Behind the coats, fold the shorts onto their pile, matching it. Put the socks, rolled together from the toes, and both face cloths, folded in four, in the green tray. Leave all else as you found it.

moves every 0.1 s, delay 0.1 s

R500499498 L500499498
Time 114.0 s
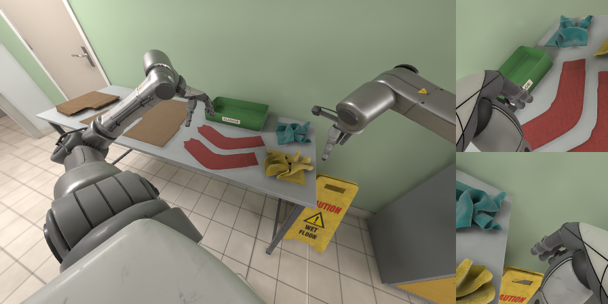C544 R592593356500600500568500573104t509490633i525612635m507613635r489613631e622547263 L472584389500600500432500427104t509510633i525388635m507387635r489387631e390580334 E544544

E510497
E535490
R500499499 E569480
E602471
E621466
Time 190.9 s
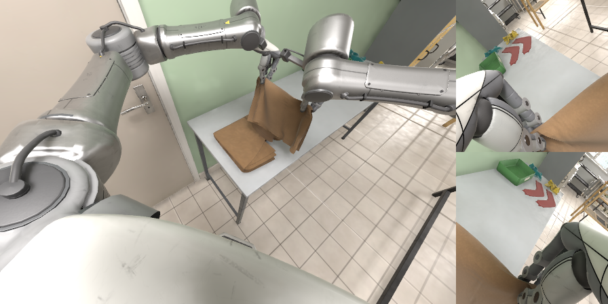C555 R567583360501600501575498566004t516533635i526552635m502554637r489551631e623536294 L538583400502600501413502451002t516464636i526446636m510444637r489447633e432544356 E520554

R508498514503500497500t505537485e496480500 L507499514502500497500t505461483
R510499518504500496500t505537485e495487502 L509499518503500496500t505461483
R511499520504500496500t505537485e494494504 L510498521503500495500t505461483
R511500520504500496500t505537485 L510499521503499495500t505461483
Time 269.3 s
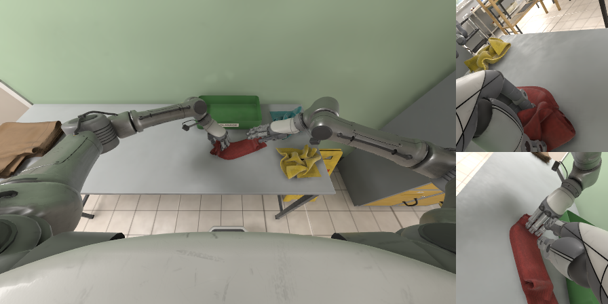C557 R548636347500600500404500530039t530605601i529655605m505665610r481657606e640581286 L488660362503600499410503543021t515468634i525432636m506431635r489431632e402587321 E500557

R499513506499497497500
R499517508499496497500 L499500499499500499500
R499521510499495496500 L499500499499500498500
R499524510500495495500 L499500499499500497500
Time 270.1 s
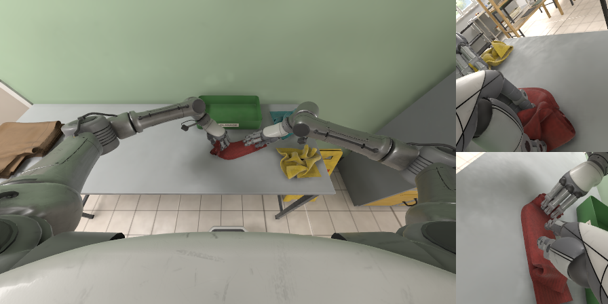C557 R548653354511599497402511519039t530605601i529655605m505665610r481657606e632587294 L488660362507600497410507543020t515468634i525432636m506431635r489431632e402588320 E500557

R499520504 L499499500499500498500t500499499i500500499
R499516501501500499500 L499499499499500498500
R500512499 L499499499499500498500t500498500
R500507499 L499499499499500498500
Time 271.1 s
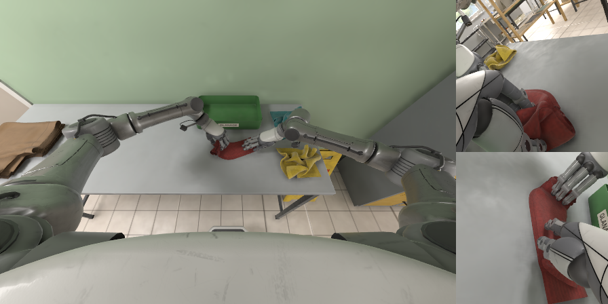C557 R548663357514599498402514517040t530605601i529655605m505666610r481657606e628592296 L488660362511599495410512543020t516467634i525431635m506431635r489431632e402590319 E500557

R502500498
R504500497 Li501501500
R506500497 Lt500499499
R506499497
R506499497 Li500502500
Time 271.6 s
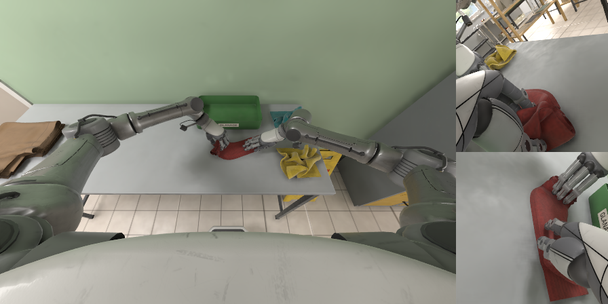C557 R550663356514599498402514517040t530605601i529655605m505666609r481657606e629592295 L488660362511599495410512543020t516467634i526431635m506431635r489431632e402590319 E500557

R506499497m500499502 Li499502500
R506499498
R506499498m500498502 Lt500499500i499501500
R506499497
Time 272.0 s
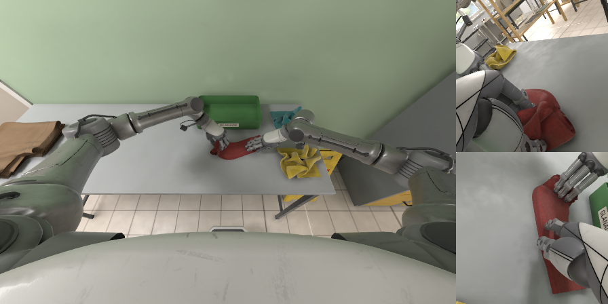C557 R552663355514599498402514517040t530605601i529655605m505667609r481657606e631591293 L488660362511599495410512543019t516467634i525432636m506431635r489431632e402590319 E500557

R506500497m500498502
R506500497
R506500497 Lt500500501
R506499497
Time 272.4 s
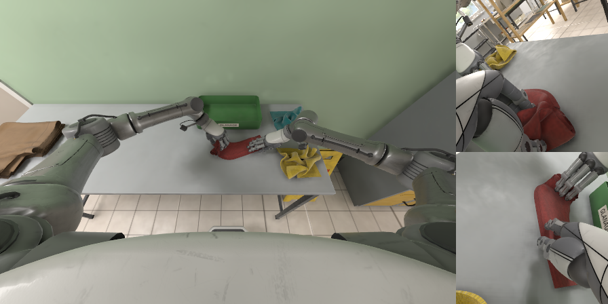C557 R555663355513599498402513517040t530605601i529655605m505666610r481657606e632590292 L488660362511599495410512543020t516467634i525432636m506431635r489431632e402590319 E500557

R506499497
hold
Rm500498502
Lt500499499
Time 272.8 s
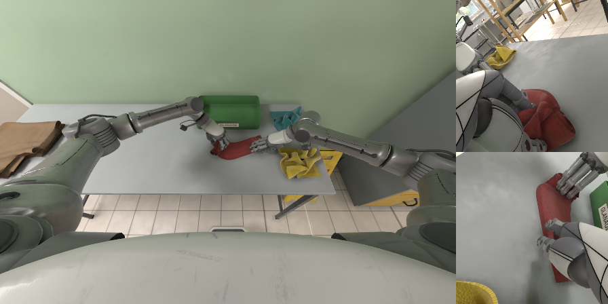C557 R557663354513599498402513517040t530605601i529655605m505666610r481657606e633589291 L488660362511599495410512543020t516468635i525432636m506431635r489431632e402590319 E500557

hold
R500500499
R501500499
R501501499
R501502499 Li500501499
R501502499
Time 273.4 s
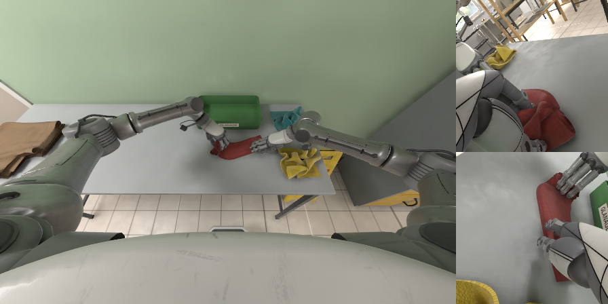C557 R557663354513599498402513517040t530605601i529655605m505666609r481657606e633589291 L488660362511599495410512543020t516467634i525432636m506431635r489431632e402590319 E500557

R501502499
R501501499m500497504
Rm500496505
hold
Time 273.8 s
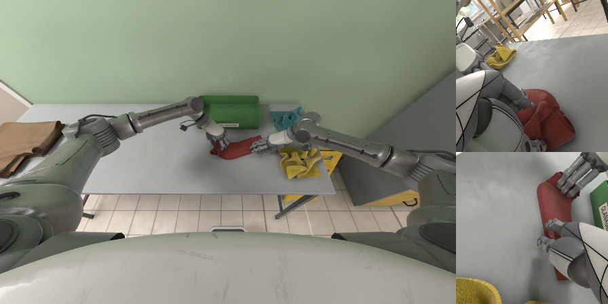C557 R558664354513599498402513517041t530605601i529655605m505668608r481657606e633589290 L488660362511599495410512543020t516467634i525431635m506431635r489431632e402590319 E500557

Rm500495506
hold
Rm499494506
R500501499
Rm499494506
R503501499 Lt500500501
R505500498m500494507
R506500498 Li500500501
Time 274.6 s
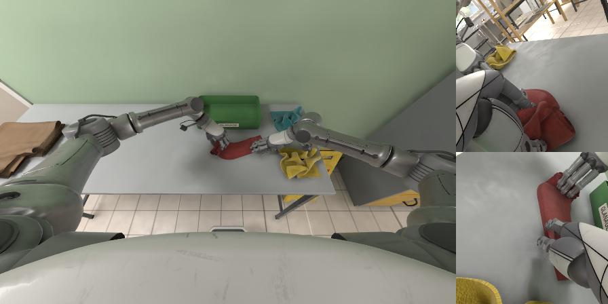C557 R558664354512599498402512517040t530605601i529655605m504667609r481657606e634589290 L488660362511599495410512543020t516468634i525431635m506431635r489431632e402590319 E500557

R505500498
R505500498m500493507
R505500498 Li500502499
R505500498 Lt500500499
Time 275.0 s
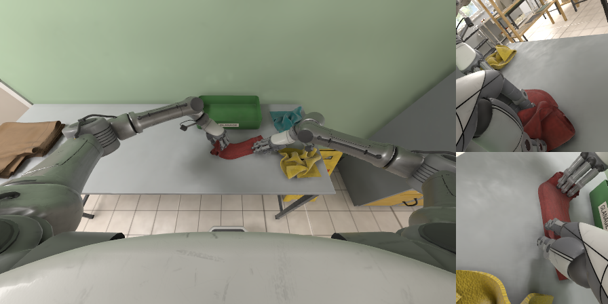C557 R560663353512599499402513517040t530605601i529655605m505666610r481657606e635588289 L488660362511599495410512543021t516467635i525430636m506431635r489431632e402590319 E500557

R505500498m500494507
R506500498
R506500498m500495506
R506500498 Lt500499500
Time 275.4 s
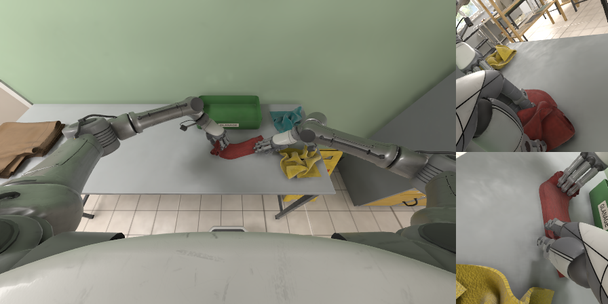C557 R562663353513599499402513517039t530605601i529655605m505665611r481657606e636587288 L488660362511599495410512543021t516468634i525431636m506431635r489431632e402590319 E500557

R505500498
R505500498m500495505
R505500497 Li500502500
hold
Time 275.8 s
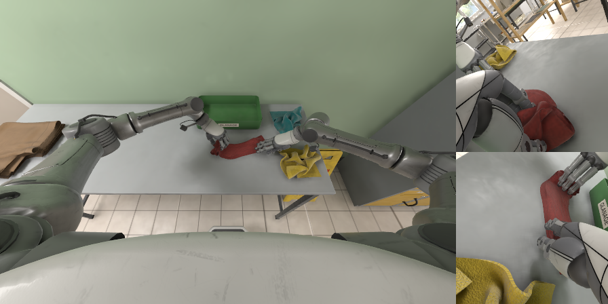C557 R565663353513599499402513517039t530605601i529655605m505665611r481657605e637586287 L488660362511599495410512543020t516467634i525431636m506431636r489431632e402590319 E500557

Rm500496504 Li500503499
hold
Rm500497503
R500500499 Lt500498500i500503500m500503500r500502500
R500496499 Lt501495500i500505500m500506500r500506500
R500491499
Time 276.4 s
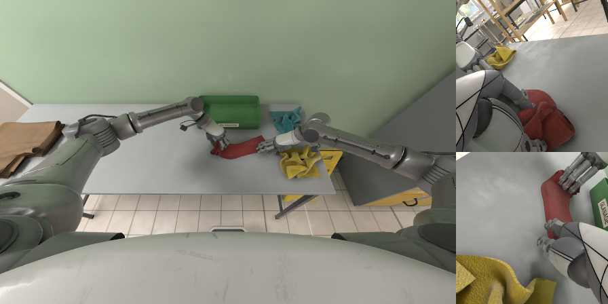C557 R565663352513599498402513517039t530605601i529655605m505664611r481657606e637586287 L488660362511599495410512543017t516466634i525433636m507432636r489433632e402590319 E500557

R500484499m500498502 Lt501495500i499506500m500507499r500506500
R499478499m500501500 Lt501494500i499506500m500506500r500506500
R498472498500501500500m500503497 Li500507500m500506500r500506500
R498470496500502502500m500502497 Lt501497499i500508499m500507499r500506499
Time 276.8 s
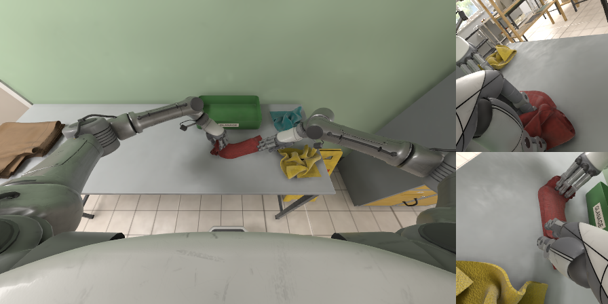C557 R565656352514599498402514517039t530605601i529655605m504664613r481657606e639583287 L488660362511599495410512543012t516465635i525437637m507438637r489440632e402590319 E500557

R495472488501505506500 Li500509499m500508499r500506499
R492477480502508510500 Li499504499m500508499r500506500
R491483474502511511500m500501499 Li499503499m500508499r500505500
R490488472503512511500 Lt502489498i498507498m499504498
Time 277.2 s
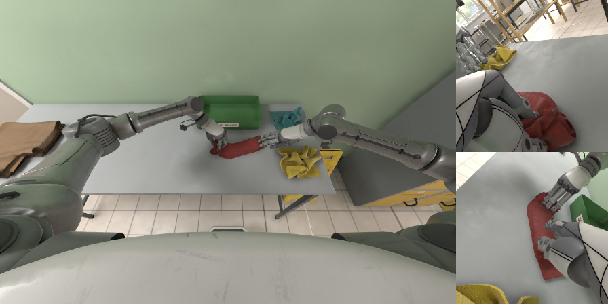C557 R562645345502600500404502528039t530605601i529655605m504665610r481657606e645577278 L488659362511599495410512543009t515469636i525444636m507444637r489447632e402589319 E500557

R489494473503513511500 Lt502483496i499508497m499504496
R488498474504513511500 Lt503478494i498510496m499505496
R486500474504513510500 Lt503479494
R483500475504514508500 Lt503479494
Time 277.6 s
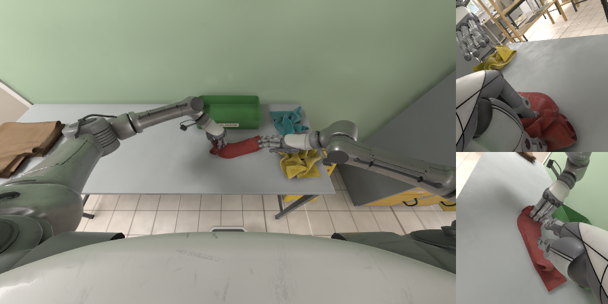C557 R557643335488599506411486545040t530605601i529655605m504666610r481657606e649581263 L488659362511599495410512543007t515467635i526444636m506443636r488448632e402589320 E500557

R483500478504513507500 Lt502479494
R484500481504511505500 Lt502479494
R487501486503508504500 Lt502479494
R490500490502506503500 Lt502480494
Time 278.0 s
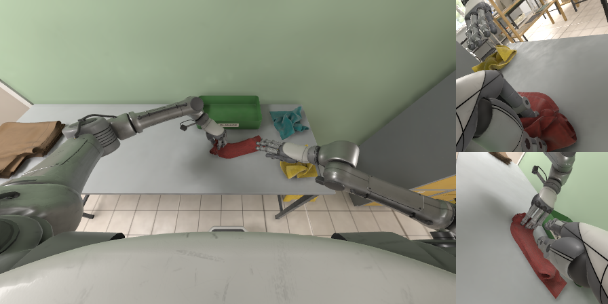C557 R552643329482597512420478556040t530605601i529655605m504666610r481657606e647592252 L488659362511599495410512543007t515467635i525444636m506443636r488448632e402590320 E500557

R495500495 Lt502480494
Lt502480494
Lt502480494
Lt502480494
Lt502480494
Lt502480494
L500499498501500502500t502480494e501495503
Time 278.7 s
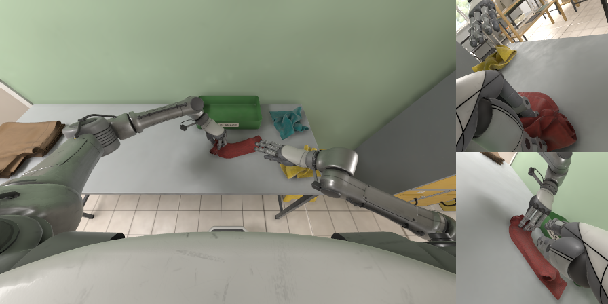C557 R550643327480597514423476559040t530605601i529655605m504666610r481657606e644597247 L488659362511599495410512543007t516467635i525444636m506443636r488448632e402589320 E500557

L501498498502500504500t502480494
L502497498504499507500t502480494
L503496498505498509500t502480494
L503494497506498511500t502480494
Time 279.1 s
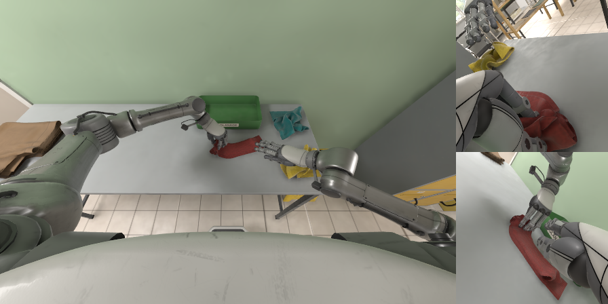C557 R550643327480597514423476559040t530605601i529655605m504666610r481657606e644597247 L489659362505600498410505543007t515467635i525444636m506443636r488448632e402587321 E500557

L505493497506498513500t502480494
L506494496507499515500t502480494
L506495496507499515500t502480494
L506495496507499515500t502480494
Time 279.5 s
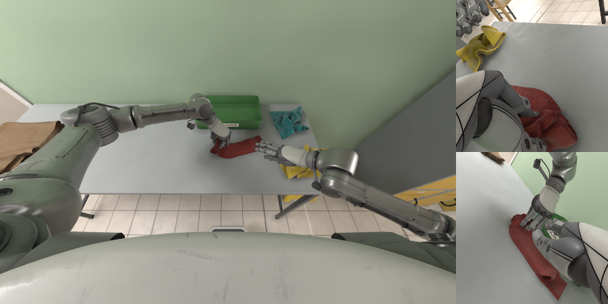C557 R550643327480597514423476559040t530605601i529655605m504666610r481657606e644597247 L490657361484598507410482540007t515467635i525445636m506444636r488448632e406580326 E500557

L506496496507500515500t502480494
L507496496507501515500t502480495
L507497496507501515500t502480495
L507499496507500516500t502479495
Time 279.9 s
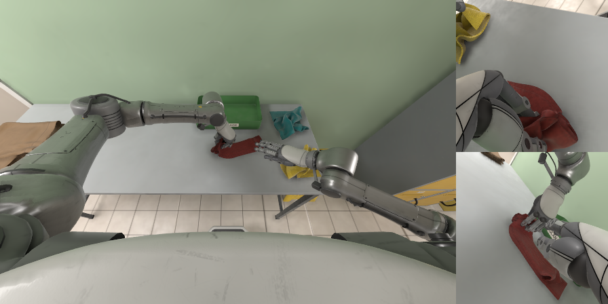C557 R550643327480597514423476559040t530605601i529655605m504666610r481657606e644597247 L492655361463591516416460537007t515467636i525445636m506444636r488448632e415576331 E500557

L507501496507500516500t503479494m500506498
L507501496507500515500t503479494e531493509
L507502495507500515500t503479494
L507502495507500515500t503479493m499506497
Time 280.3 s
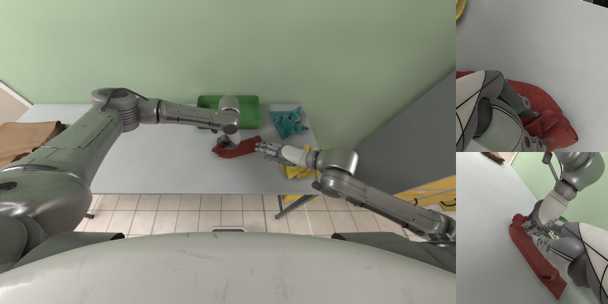C557 R550643327480597514423476559040t530605601i529655605m504666610r481657606e644597247 L494655360446581524426441533006t515467636i525445636m507444636r489448632e424575333 E500557

L507503496507500515500t503479493
L506504497506500513500t503479494
L505504496505500511500t503479494
L504503497504501508500t503479494
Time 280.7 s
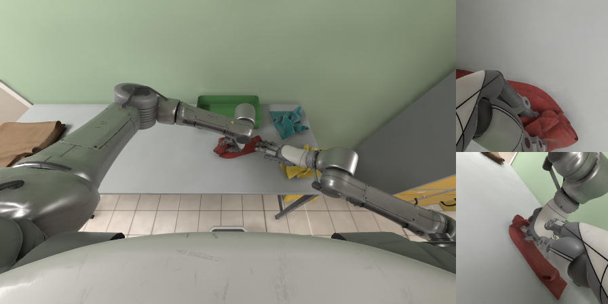C557 R550643327480597514423476559040t530605601i529655605m504666610r481657606e644597247 L496656359430565530440424526006t516467636i525445636m506445636r489448632e437574335 E500557

L502502497503501506500t503479494
L501501498t503479494
Lt503479494
Lt503479494
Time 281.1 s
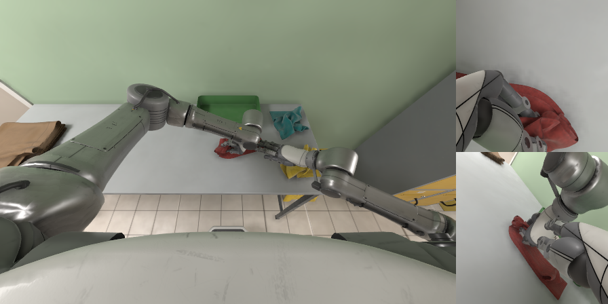C557 R550643327480597514423476559040t530605601i529655605m504666610r481657606e644597247 L497657358425557533448418523006t515467636i525445636m506445636r489448632e444575335 E500557

Lt503479494
Lt503479494
Lt503479494
L498499499t503479494
Lt503479494
Lt503479494
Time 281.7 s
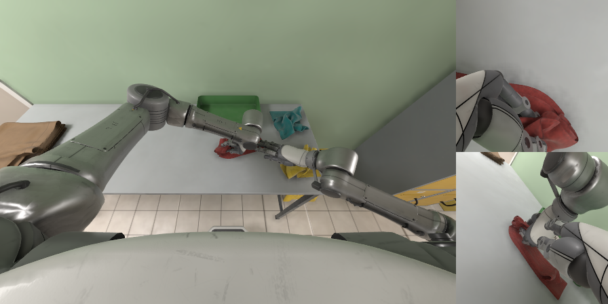C557 R550643327480597514423476559040t530605601i529655605m504666610r481657606e644597247 L497657358425558533448418524006t515467636i525445636m506445636r489448632e443575335 E500557

Lt503479494
Lt503479494
Lt503479494
L500500499501499501500t503479494
L502500498502497503500t503479494
L504500498502497504500t503479494
L506499497501499503500t503479494
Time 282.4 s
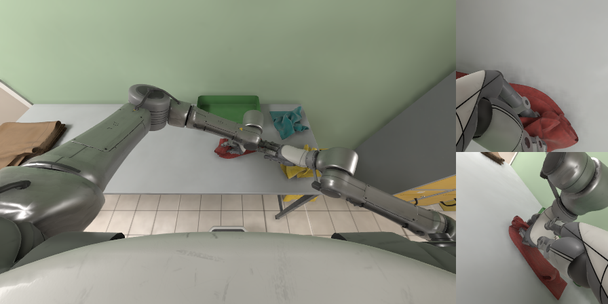C557 R550643327480597514423476559040t530605601i529655605m504666610r481657606e644597247 L498657358423555532449416521006t515467636i525445636m506445636r489448632e447575335 E500557

L505499497501500502500t503479494
L503499498t503479494
L502499498t503479494
Lt503479494
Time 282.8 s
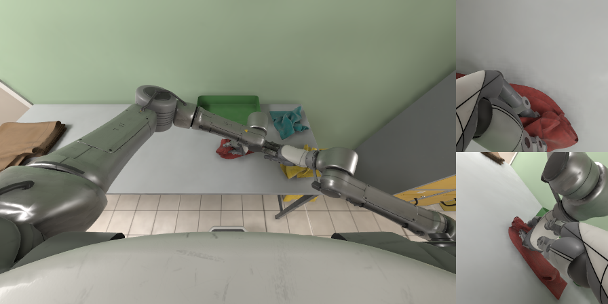C557 R550643327480597514423476559040t530605601i529655605m504666610r481657606e644597247 L499657358421553532451415520006t515467636i525445636m506445636r489448632e449575335 E500557

Lt503479494
Lt503479494
Lt503479494
Lt503479494
L499499499500499499500t502482495i498507498m500503499r500498500
L500497499499499498500t500494497i500493500m501491500r500492500
L500496499499499497500t499508498i501479500m501477501r500471502
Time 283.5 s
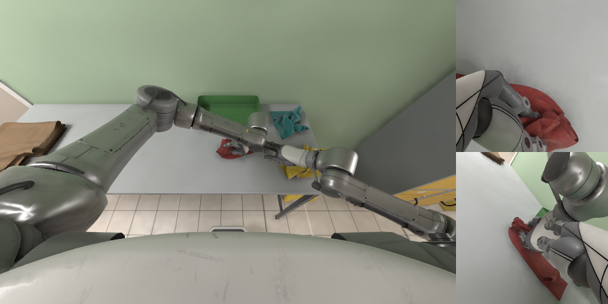C557 R550643327480597514423476559040t530605601i529655605m504666610r481657606e644597247 L500657357422553532451415520006t515467636i525445636m506445636r489448632e449575335 E500557

L501496499499499497500t498514499i501476500m500476500r500469501
L501496498498499496500t498515500i499480499m499480499r500481499
L501497498497500494500t499508500i499491499m499481500r500492498
L501498499497500493500t500502500i499495500m500483501r500495498
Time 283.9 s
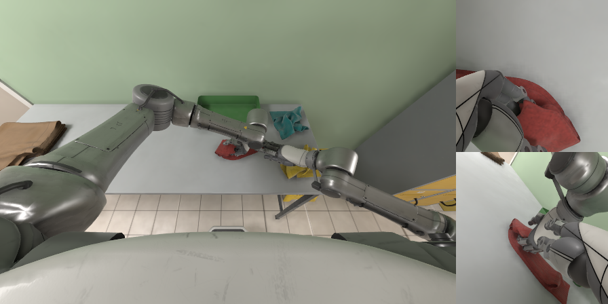C557 R550643327480597514423476559040t530605601i529655605m504666610r481657606e644598247 L501655358425559529445419521040t514480634i525420635m506426633r488419632e445575336 E500557

L502497498496500491500i500497500m500485501
L502495498495500489500m500486501
L502492497495500488500i500501500r500501501
L502489498494500487500m500494502r500502501
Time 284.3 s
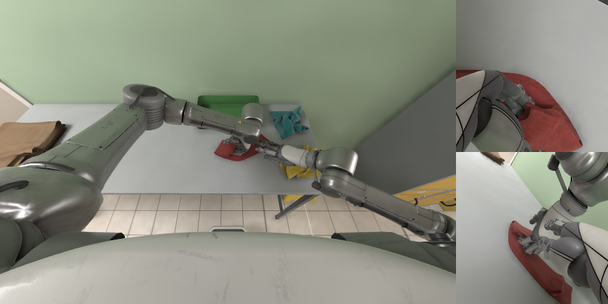C557 R550643327480597514423476559040t530605601i529655605m504666610r481657606e644597247 L502654357434570526434429526050t513480634i525416635m506412634r488416630e438574335 E500557

L502487498494500485500m501501501
L500486499494500484500m500508501
L498486500494500484500m500509500
L496486500494499485500
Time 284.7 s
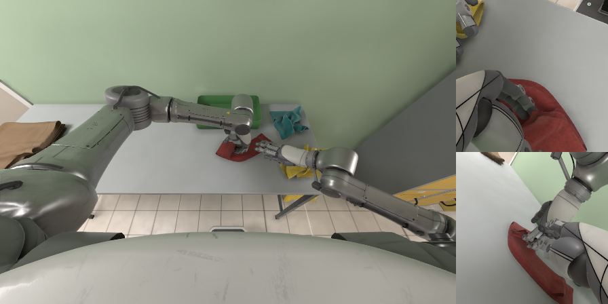C557 R550643327480597514423475559040t530605601i529655605m504666610r481657606e644597247 L504649356451585520421447531048t514480634i525418635m506414636r488418631e426575334 E500557

L494490501495498487500m500503500
L493492502495497488500e477501494
L492493502494497486500
L491493502494497484500
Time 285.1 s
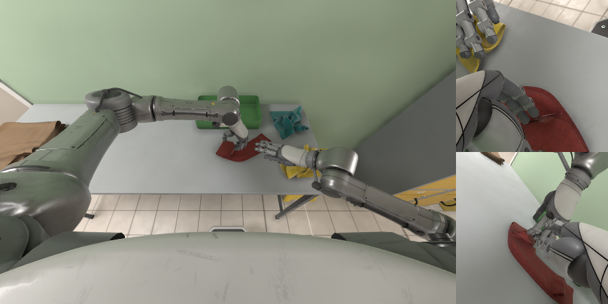C557 R550643327480597514423476559040t530605601i529655605m504666610r481657606e644597247 L503646357467594512412465532046t513480634i525418635m506418636r488418631e416576331 E500557

L489495502494496483500
L489497502494496483500
L489499502494497483500
L489500502495497483500
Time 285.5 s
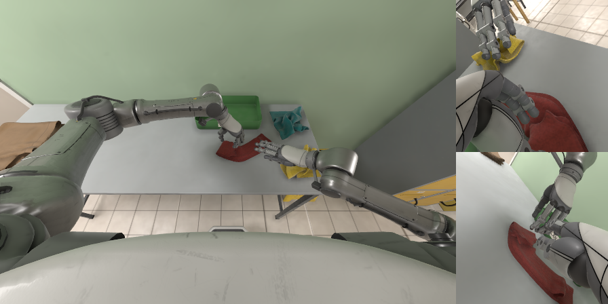C557 R550643327480597514423475559040t530605601i529655605m504666610r481657606e644597247 L500644357491600503405490529046t514480634i525418635m506418636r488418631e404581325 E500557

L489501503495497483500
L490502502495498484500
L491503502496498486500
L493503501498498491500
